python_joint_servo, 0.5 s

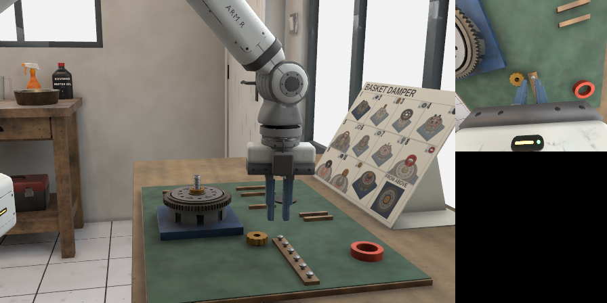R joints -16 46 92 0 42 -74, 625 161 889, 0 0 -100, 100 0 0, 15. Torso joints 539. Base. Camera 522 -593 1155, 2 98 -21, 100 -2 0
arm.servo_j([-0.278, 0.798, 1.612, -0.001, 0.735, -1.294])
arm.gripper.move(0.015)
torso.move(0.539)
base.move(0.000, 0.000, 0.000)

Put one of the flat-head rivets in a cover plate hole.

arm.servo_j([-0.274, 0.819, 1.601, -0.001, 0.724, -1.297])
arm.gripper.move(0.016)
